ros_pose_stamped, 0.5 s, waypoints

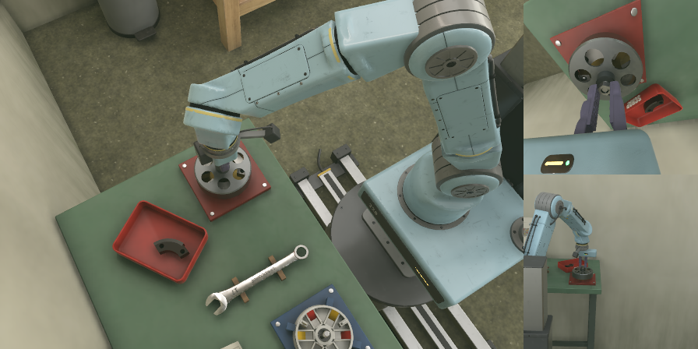R 466 -229 907, 1 0 -100, 10 99 0, 16. Camera 590 115 1692, -20 -34 -92, -86 51 1
pose: {position: {x: 0.4658, y: -0.2287, z: 0.9069}, orientation: {x: 0.050, y: 0.999, z: -0.001, w: 0.004}}
gripper: {position: 0.0158}

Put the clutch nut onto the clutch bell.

pose: {position: {x: 0.4730, y: -0.2340, z: 0.9058}, orientation: {x: 0.562, y: 0.827, z: 0.002, w: 0.002}}
gripper: {position: 0.0000}
